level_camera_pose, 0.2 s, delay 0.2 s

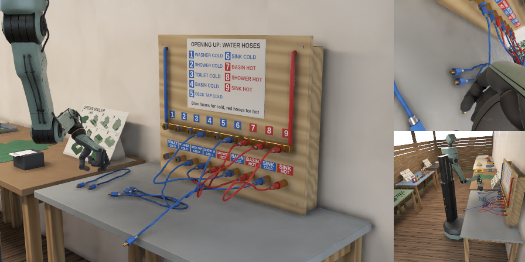R -450 603 2070, -6 95 -31, 99 1 -14, 19, tips 22 29 128, 23 83 130, 8 53 90, -14 49 80. Base. Camera 683, 0 20 98, 100 1 0
R387651767494595469599501486019t500500500i500500500m500500500r500500500 B500500500

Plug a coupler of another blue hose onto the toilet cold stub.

R387654769491594468598503480020m500500499
